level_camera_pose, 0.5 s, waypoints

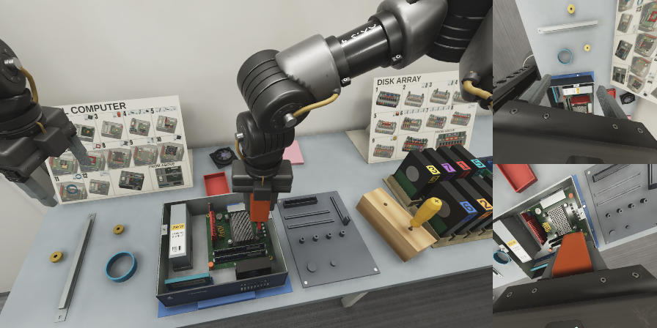R 29 448 299, 0 100 0, 100 0 0, 42. L -330 342 284, 0 100 0, 18 0 98, 87. Base. Head -3 47. Camera 649, 0 73 68, 100 0 0
R507612325500600500600500500042 L418586321500600500518500598087 B500500500 E500500

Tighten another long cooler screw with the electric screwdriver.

R507615325500600499600500500032 L417586322500600500518500598087 E501500
